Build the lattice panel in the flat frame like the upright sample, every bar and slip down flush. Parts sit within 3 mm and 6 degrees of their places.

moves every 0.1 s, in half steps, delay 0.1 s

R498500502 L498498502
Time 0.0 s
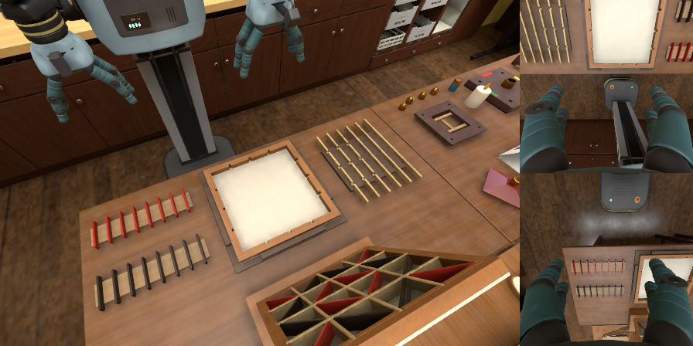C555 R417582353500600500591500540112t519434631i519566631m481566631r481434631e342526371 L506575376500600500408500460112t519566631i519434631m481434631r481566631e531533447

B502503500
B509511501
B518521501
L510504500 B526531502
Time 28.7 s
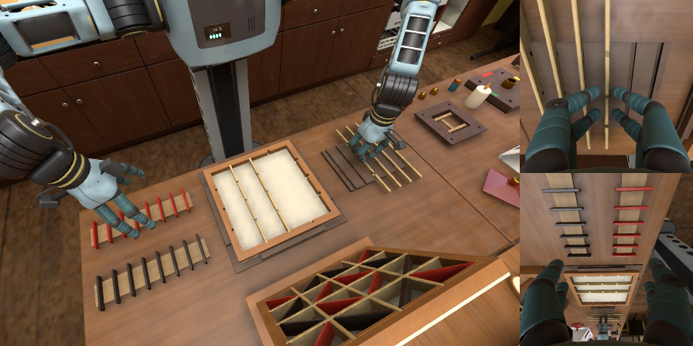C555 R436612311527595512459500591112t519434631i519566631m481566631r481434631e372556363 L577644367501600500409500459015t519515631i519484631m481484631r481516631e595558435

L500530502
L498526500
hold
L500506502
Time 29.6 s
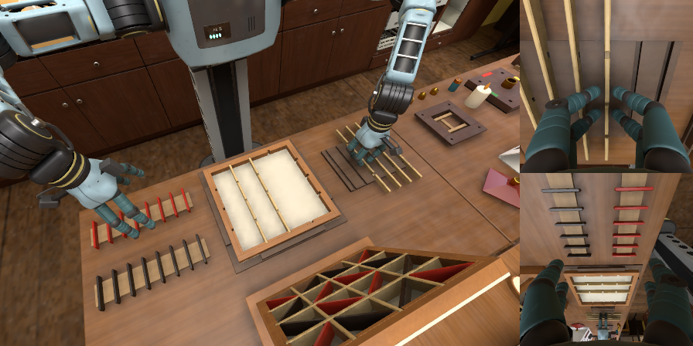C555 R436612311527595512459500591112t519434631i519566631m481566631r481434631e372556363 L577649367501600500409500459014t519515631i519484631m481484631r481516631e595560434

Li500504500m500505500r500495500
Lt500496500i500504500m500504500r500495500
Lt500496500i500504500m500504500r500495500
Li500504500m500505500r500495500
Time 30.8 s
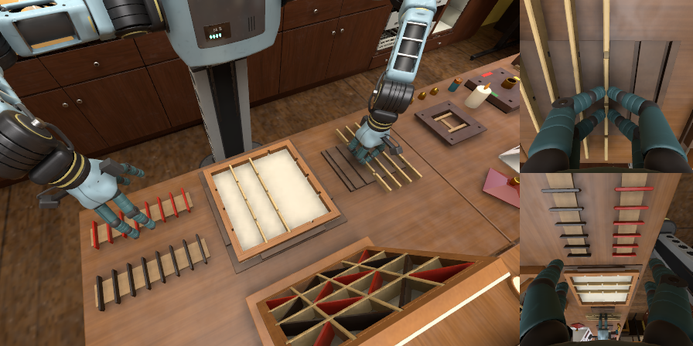C555 R436612311527595512459500591112t519434631i519566631m481566631r481434631e372556363 L577648367501600500409500459000t519507629i519492630m481492630r481508631e595560434

L472438490
L440450477e484474466
L411466464
L392484456500500500500
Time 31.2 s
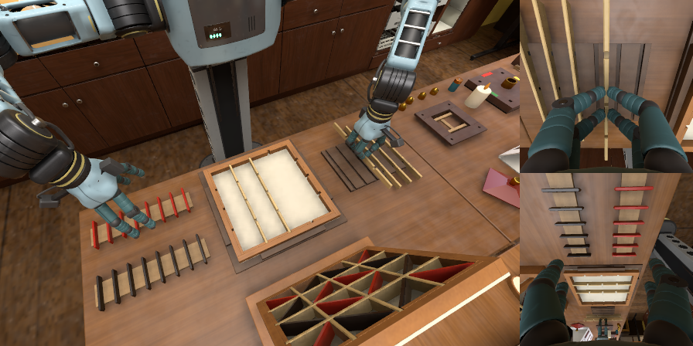C555 R436612311527595512459500591112t519434631i519566631m481566631r481434631e372556363 L571638364501600499409500459000t519507629i519492630m481492630r481508631e595557433

L383492454498500500500
L381498452
L381498452
L383500454e437500421
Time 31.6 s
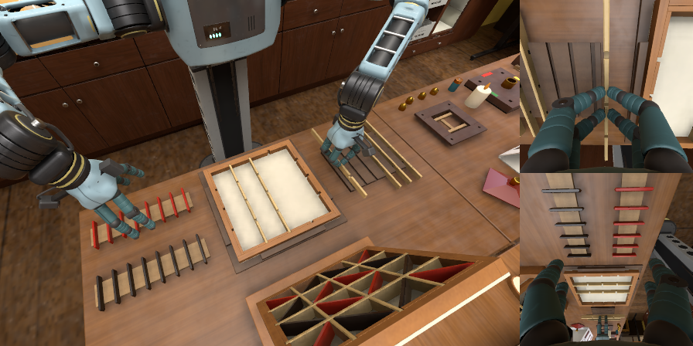C555 R436612311527595512459500591112t519434631i519566631m481566631r481434631e372555363 L551637356501600499409501459000t519507629i519492630m481492630r481508631e588555420

L383500454496500501500
L383502454
L386504455
L407510464
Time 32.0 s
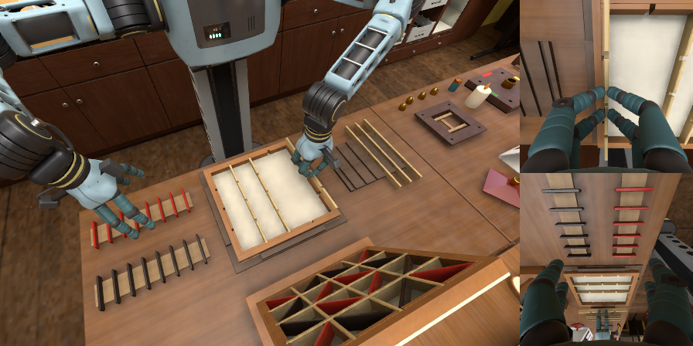C555 R436612311527595512459500591112t519434631i519566631m481566631r481434631e372556363 L533637348501600498409501459000t519507629i519492630m481492630r481508631e576555407

L435518476
L466516489t500477486i500536472
hold
hold
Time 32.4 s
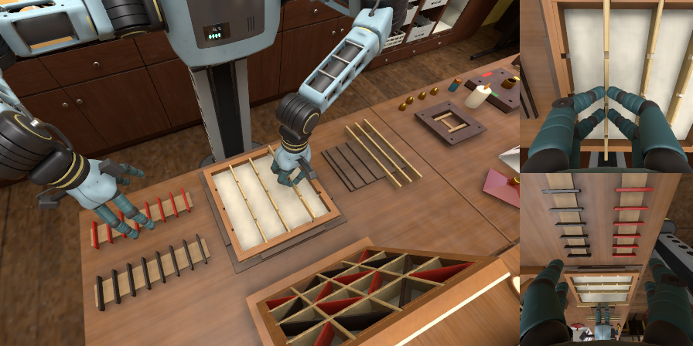C555 R436612311527595512459500591112t519434631i519566631m481566631r481434631e372555363 L519640343501600498409500459000t519507629i519492630m481492630r481508631e566558399

L502500502
hold
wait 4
L501500504
L501504504
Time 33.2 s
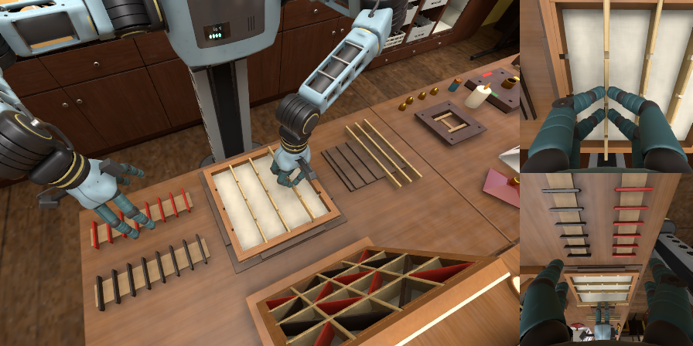C555 R436612311527595512459500591112t519434631i519566631m481566631r481434631e372555363 L519640343501600498409500459000t519507629i519492630m481492630r481508631e566559399

L503508504
L503512504500498498500
L501512504
L499508506
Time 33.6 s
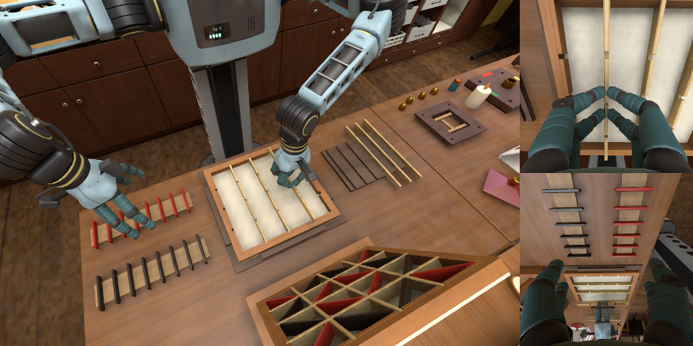C555 R436612311527595512459500591112t519434631i519566631m481566631r481434631e372555363 L520642343501600498409500458000t519507629i519492630m481492630r481508631e566559399

L497506509500500500500
L499506506502500502500
L501508504505500503500
L502508502
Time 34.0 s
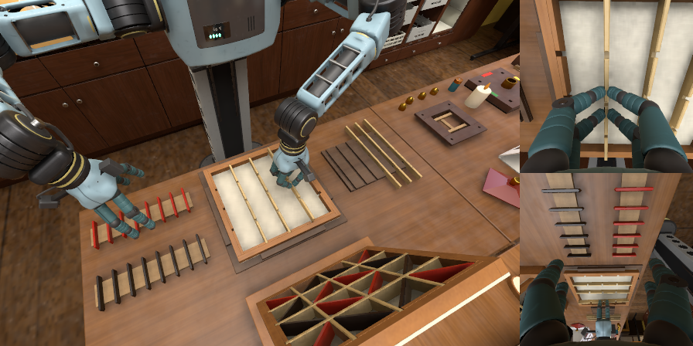C555 R436612311527595512459500591112t519434631i519566631m481566631r481434631e372555363 L519643344502600498409501458000t519507629i519492630m481492630r481508630e566560399

L500510502
L502512502
L502514502
L502514502
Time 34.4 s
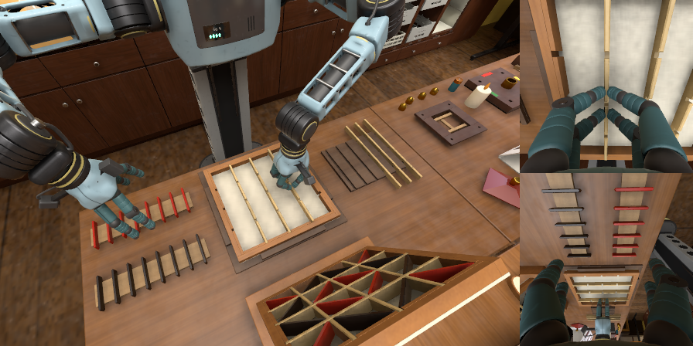C555 R436612311527595512459500591112t519434631i519566631m481566631r481434631e372555363 L519645343500600500409500458000t519508629i519492630m481492630r481507630e565561398

L500514502
hold
L501504504
hold
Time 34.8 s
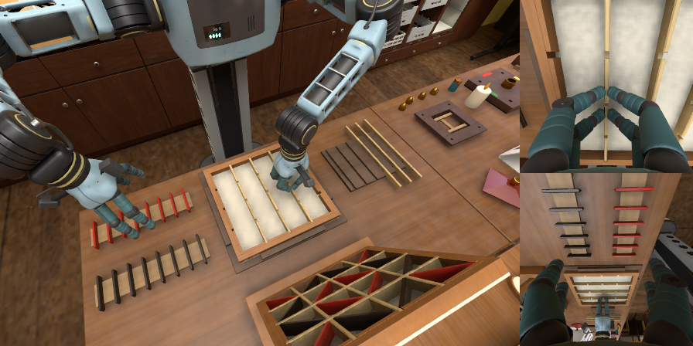C555 R436612311527595512459500591112t519434631i519566631m481566631r481434631e372555363 L519647343500600500409500458000t519507629i519492630m481492630r481507630e565563398

hold
Lt500483491i500527482m500529481r500471481
Lt500495498i500509496m500509496r500491496
L500500502t500501500i500499500m500499500r500501500
L500498502t500503500i500497500m500497500r500503500
Lt500504500i500496500m500496500r500504500
L503494504
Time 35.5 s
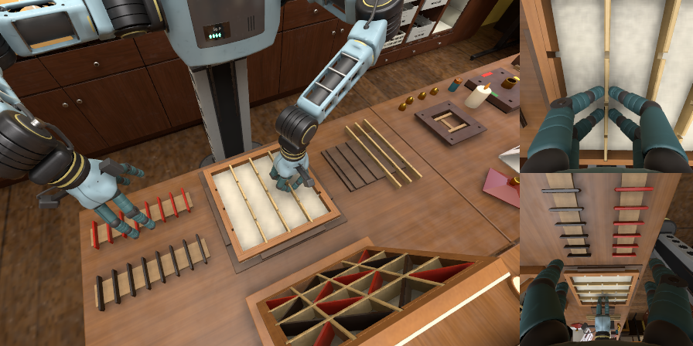C555 R436612311527595512459500591112t519434631i519566631m481566631r481434631e372555363 L519647343500600500409500458005t519510630i519490630m481489631r481510631e565563398

L503482504t500501500
L505468503t500501500i500498500m500497500r500503500
L518458509t500502501i500498501
L539456518i500498501
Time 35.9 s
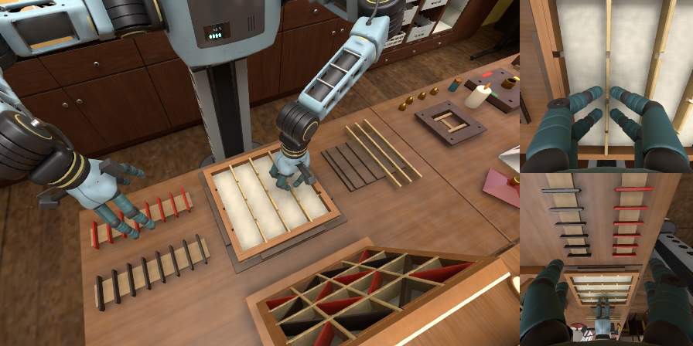C555 R436612311527595512459500591112t519434631i519566631m481566631r481434631e372555363 L520645343500600500409500458009t519512630i519487630m481487631r481513631e565561398

L570468531t500502501
L594482542i500499500r500501500
L609494547t500501500i500499500
L613498551e567490566
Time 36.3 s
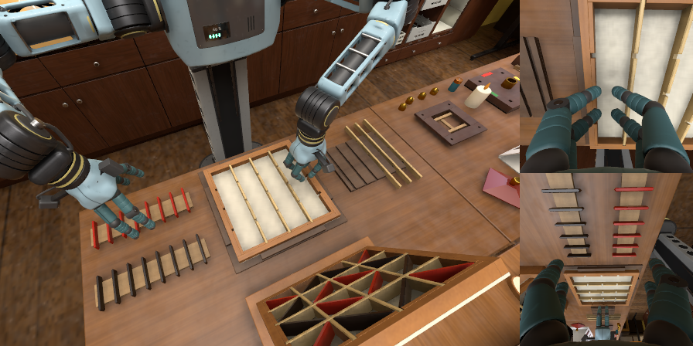C555 R436612311527595512459500591112t519434631i519566631m481566631r481434631e372555363 L529639347500600499409500458013t519515631i519485631m481485631r481515631e574558405

L615500551m500499500e562492569
L615498551e556490572
L615498551
L613498551
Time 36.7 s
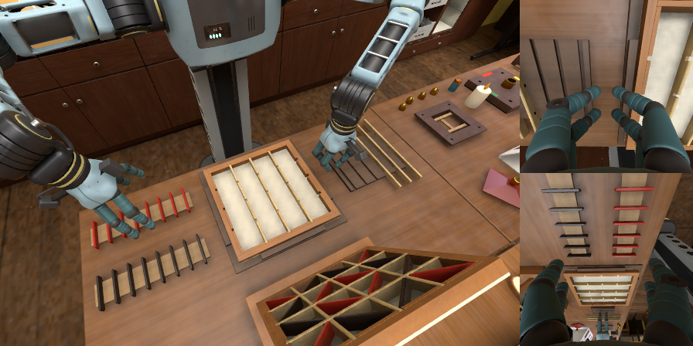C555 R436612311527595512459500591112t519434631i519566631m481566631r481434631e372556363 L549639355500600499409500458014t519515631i519485631m481485631r481515631e586556417

L613500551
L613502551
L613504549
L609510547
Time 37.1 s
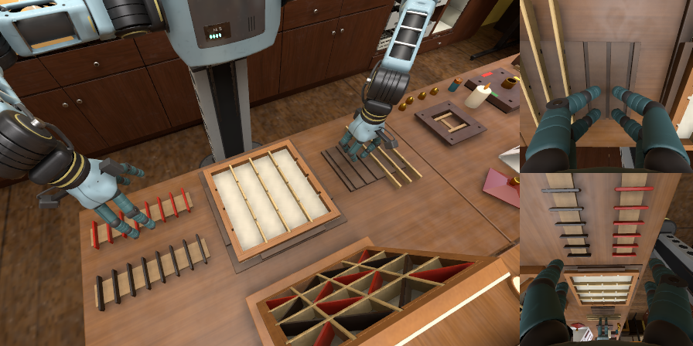C555 R436612311527595512459500591112t519434631i519566631m481566631r481434631e372556363 L568639364500600499409500458014t519515631i519485631m481484631r481515631e594556431

L585520537
L557530525
L529524514
hold
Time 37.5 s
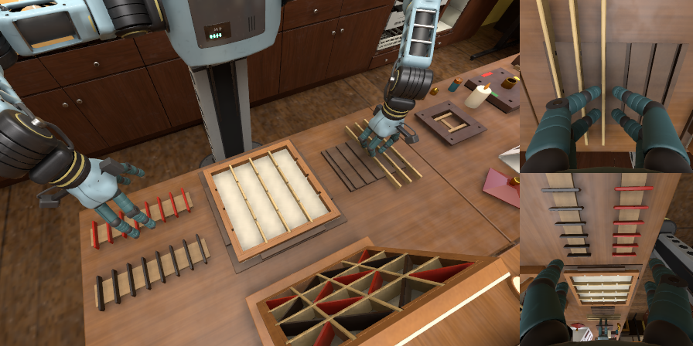C555 R436612311527595512459500591112t519434631i519566631m481566631r481434631e372556363 L585643370500600500409500458014t519515631i519485631m481484631r481515631e597558441

hold
hold
hold
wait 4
L500514500
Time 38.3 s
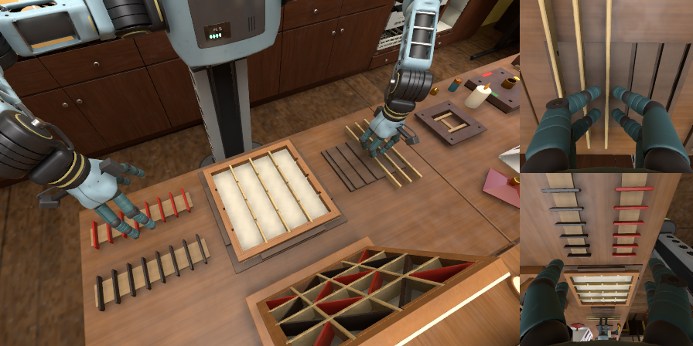C555 R436612311527595512459500591112t519434631i519566631m481566631r481434631e372556363 L585643371500600500409500458014t519515631i519485631m481484631r481515631e597559441

L500526500e496502485
L500532500
L500526500
hold
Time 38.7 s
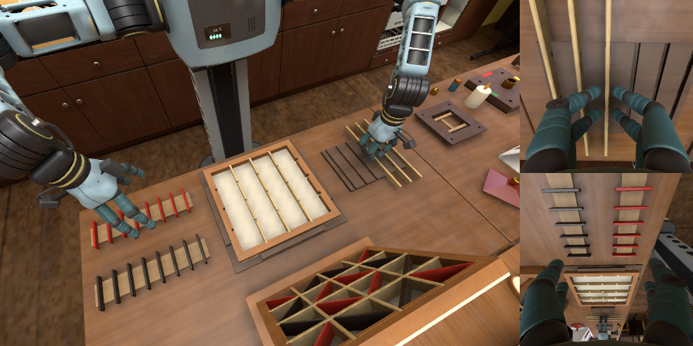C555 R436612311527595512459500591112t519434631i519566631m481566631r481434631e372556363 L585647370500600500409500458014t519515631i519485631m481484631r481515631e597559439

hold
hold
hold
Lt500496500i500505500m500504500r500496500
hold
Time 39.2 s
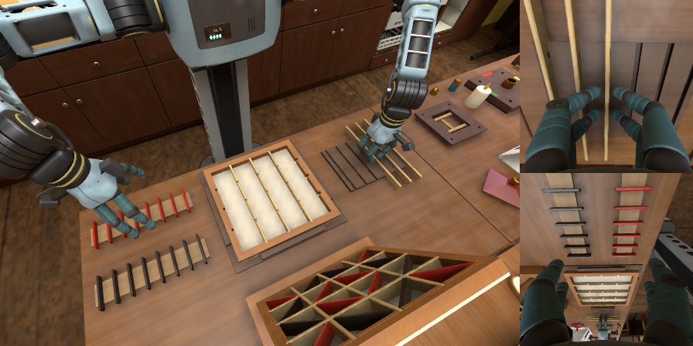C555 R436612311527595512459500591112t519434631i519566631m481566631r481434631e372556363 L586649370500600500409500458014t519515631i519485631m481484631r481515631e596560439

Lt500496500i500505500m500504500r500496500
Lt500496500i500505500m500504500r500495500
Lt500496500i500505500m500504500
Lt500495500i500503500m500504500r500495500
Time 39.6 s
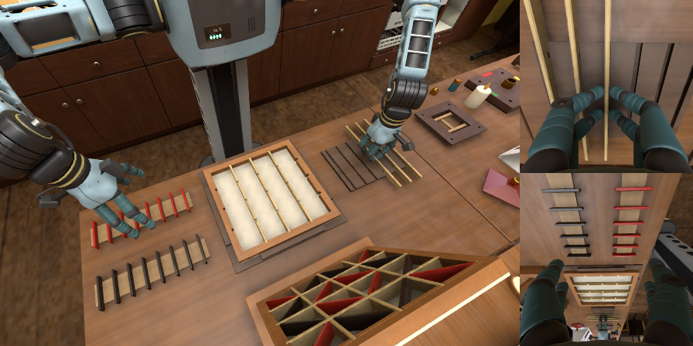C555 R436612311527595512459500591112t519434631i519566631m481566631r481434631e372556363 L586649370500600500409500458004t519510631i519490631m481489631r481510631e596560439

Lt500501500i500500499m500502500r500501500
Lt500490495i500517491m500515493r500484492
Lt500480488i500532480m500529482r500470481
Lt500473482i500540469m500537471r500461470
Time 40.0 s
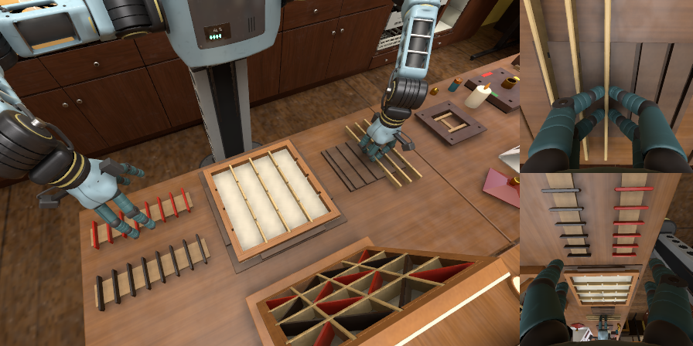C555 R436612311527595512459500591112t519434631i519566631m481566631r481434631e372556363 L585649370500600500409500458001t519509631i519492631m481491631r481509631e596560439

L498490502t500474483i500538470
L498474502t500475484r500463471
L494454499500498500500
L482438491500490500500
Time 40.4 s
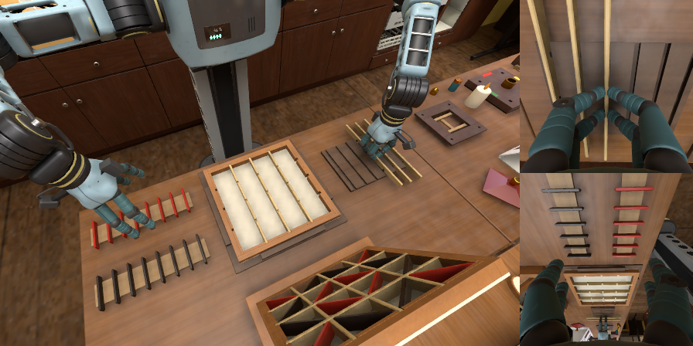C555 R436612311527595512459500591112t519434631i519566631m481566631r481434631e372556363 L585647370500600500409500458000t519507630i519492631m481492630r481507630e597560439

L464442479500478500500
L444458464500466500500
L430478454500458500500
L423490449498454500500
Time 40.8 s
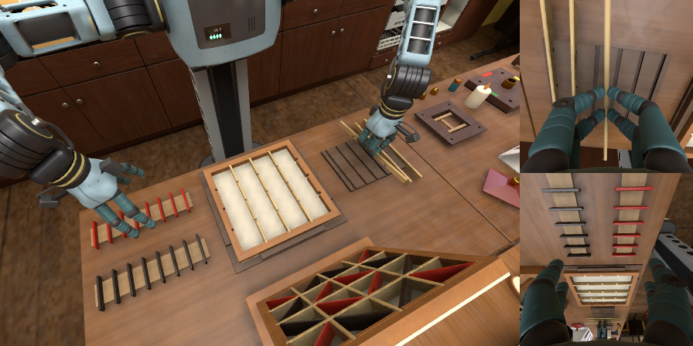C555 R436612311527595512459500591112t519434631i519566631m481566631r481434631e372556363 L579638366501600500416500446000t519507630i519492631m481492630r481507630e596556437

L421496450498452500500
L419498452498452500500
L419500452498452500500e460494427
L419500452498452500500
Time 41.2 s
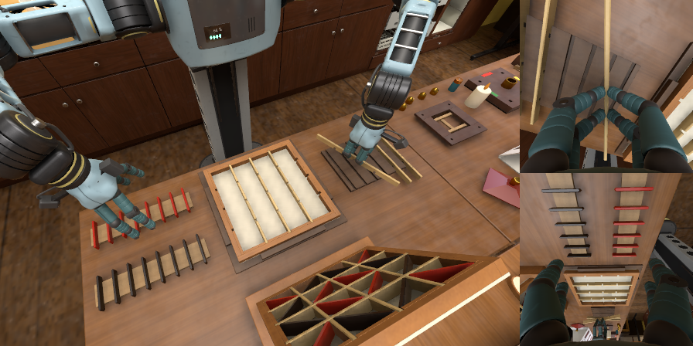C555 R436612311527595512459500591112t519434631i519566631m481566631r481434631e372556363 L565637357501600500434500425000t519507630i519492631m481492630r481507630e591556426

L421498450498452500500
L421498452500450500500
L421498452500450500500
L421500452498452500500
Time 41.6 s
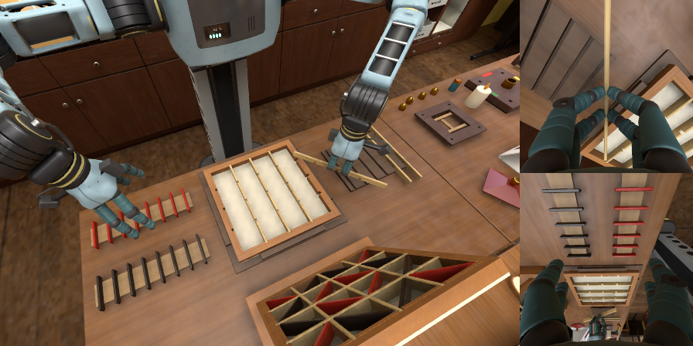C555 R436612311527595512459500591112t519434631i519566631m481566631r481434631e372556363 L553637349501600500455500411000t519507630i519492631m481492630r481507630e583555415

L421500450498452500500
L421500452498452500500
L421498452498452498500
L421498452498452498500
